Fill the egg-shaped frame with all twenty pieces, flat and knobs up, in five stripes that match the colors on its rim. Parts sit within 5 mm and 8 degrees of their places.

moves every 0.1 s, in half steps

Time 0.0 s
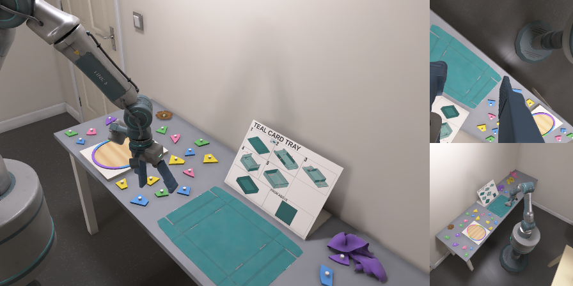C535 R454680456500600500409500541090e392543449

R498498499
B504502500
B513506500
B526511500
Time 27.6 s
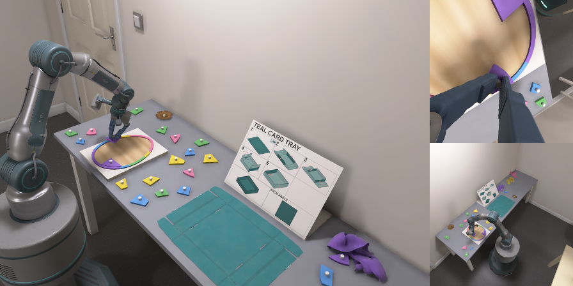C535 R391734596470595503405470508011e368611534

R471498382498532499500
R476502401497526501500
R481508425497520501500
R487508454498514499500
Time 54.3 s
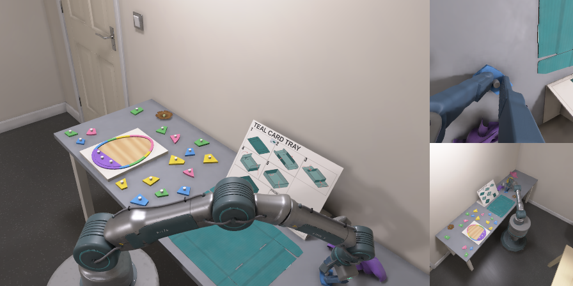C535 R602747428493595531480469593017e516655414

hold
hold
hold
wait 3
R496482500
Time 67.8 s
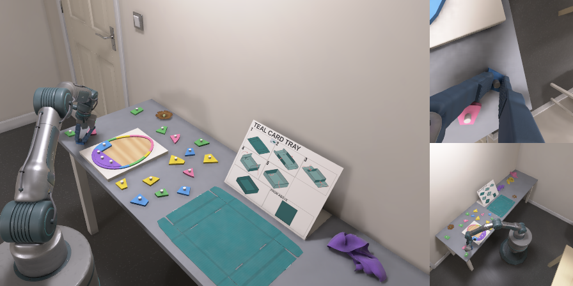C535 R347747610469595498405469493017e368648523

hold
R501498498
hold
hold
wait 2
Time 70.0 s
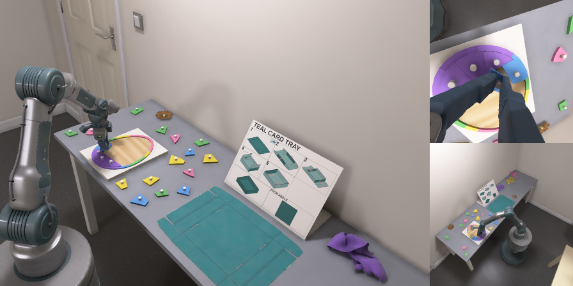C535 R390734582498595530498470595011e378614488

R588498440499590497500
R584498442498588496500
R572502451497574498500
R555506460497556498500
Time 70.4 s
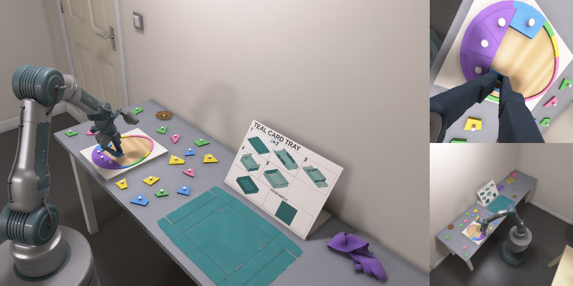C535 R408734569515595525555470578011e380611483

R535506476498536496500
R517504487499518497500
hold
hold
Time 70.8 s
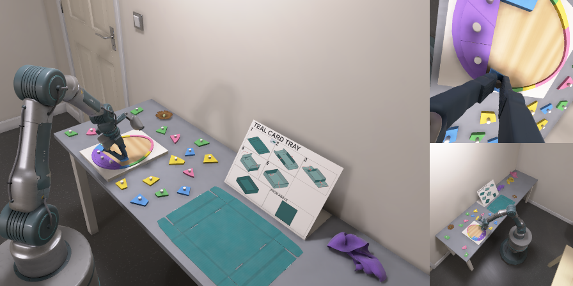C535 R412736566521595522567470568011e381611483

hold
R501498498
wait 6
R498498499
hold
hold
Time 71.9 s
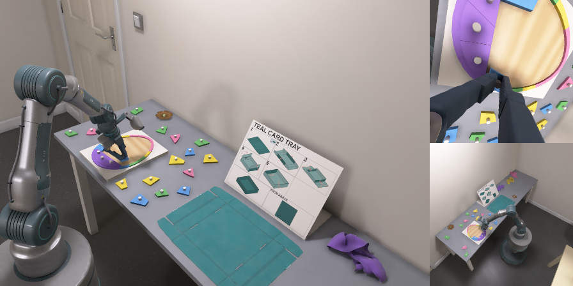C535 R412736566521595522567470568011e381611483

hold
R497506501
R497516501498498499500
R499520502
R500516500
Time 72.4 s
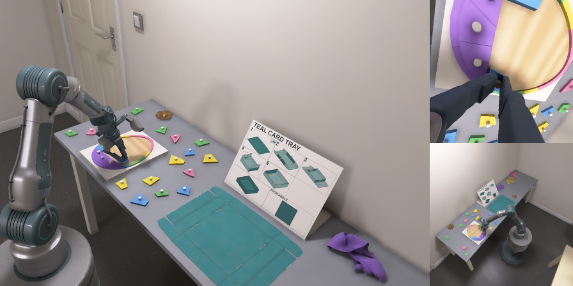C535 R412739567521596521566471569011e381612485

R499514497502500501500
R499512497
R499508495
R498504492
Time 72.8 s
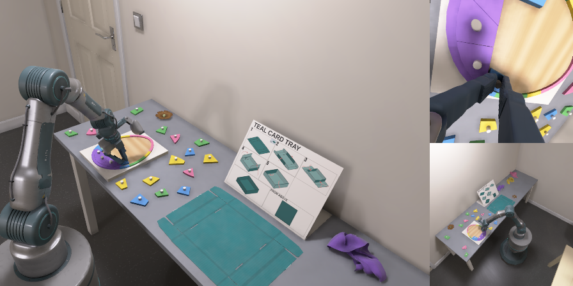C535 R412742566520596521566471569011e382613487

R498500492
R500500496
hold
hold
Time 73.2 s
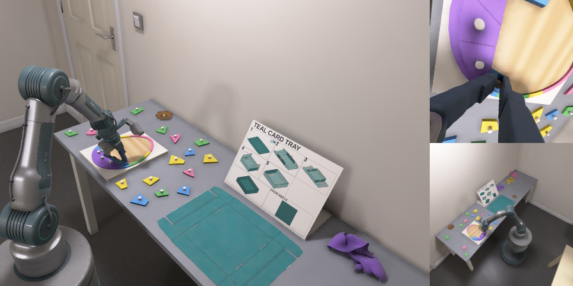C535 R412742566520596521566471569010e382613487

R499500497500500500510
R499500497500500500504
hold
hold
hold
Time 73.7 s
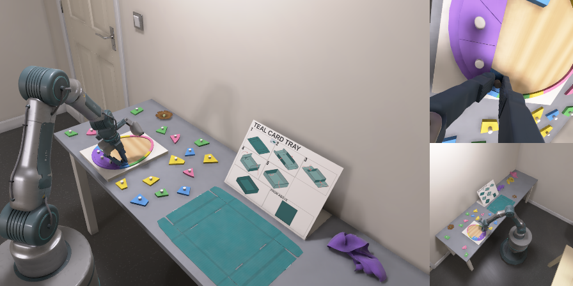C535 R412743565520596521566471569015e382613487

hold
hold
R501486498
R501474498
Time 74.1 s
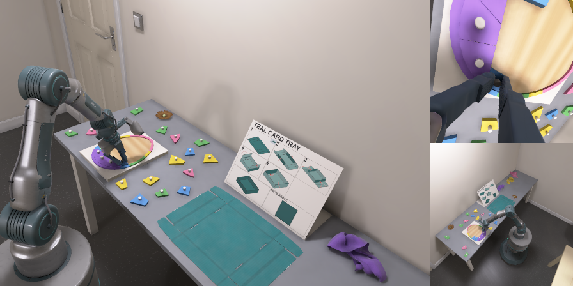C535 R412741565520596521566471569015e382613486

R502464497
R507464495500498500503
R527470485500494500500
R552482474500490500500
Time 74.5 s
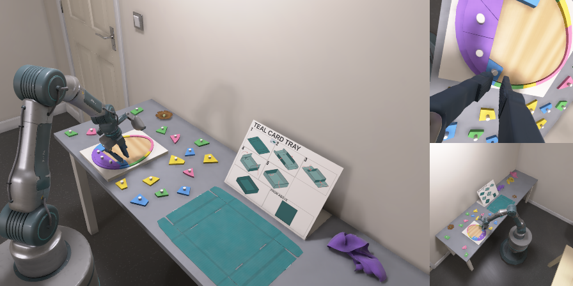C535 R416735563520596522564471571018e382610481

R582490457500486500500
R605496445501482498500
R620504435501478498500
R626510434501476498500
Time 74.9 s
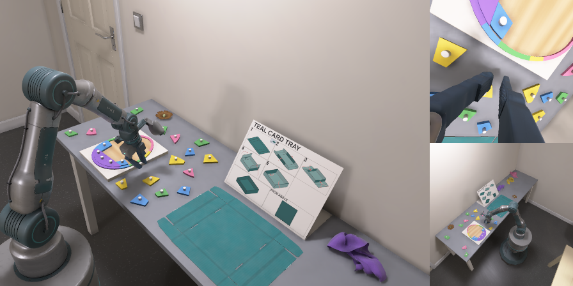C535 R439735551516595525553470579018e390609475

R628514433501476498500
R628516433501476498500
R627518435502476497500
R621518438502478497500
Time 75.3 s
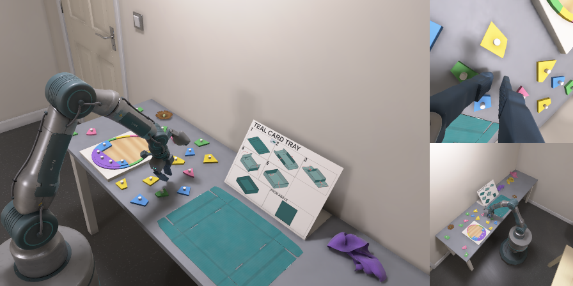C535 R466739537512595529538469587018e405612471

R601514445501482498500
R578510457499486497500
R547506474499490497500
R520502489
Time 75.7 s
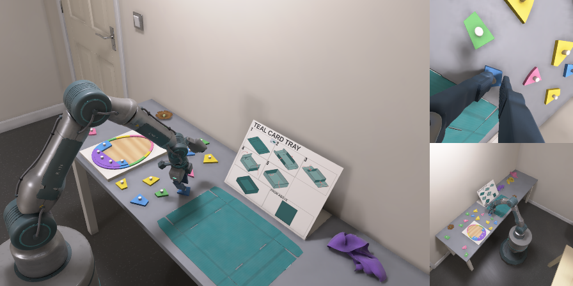C535 R481742529510595530529468590018e416616469

R505500496
hold
hold
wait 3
R496496500
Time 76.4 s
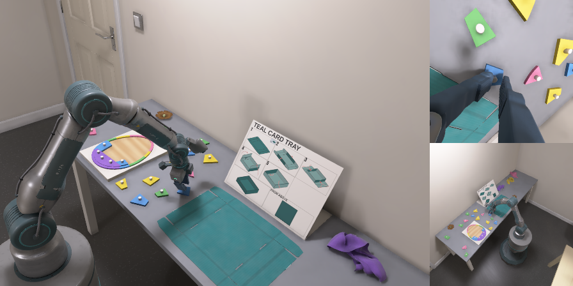C535 R481742528510595530529468590018e416617469

hold
hold
hold
R498510499
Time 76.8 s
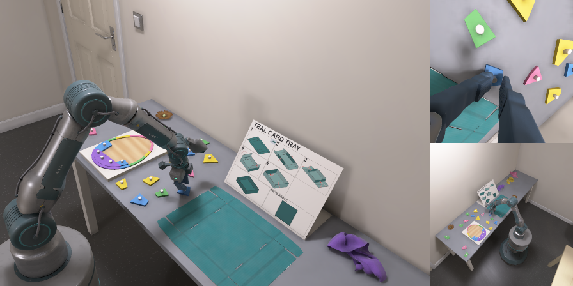C535 R481742529510595530529468590018e416617469

R500522500
R500524500
R498518499
R497510498
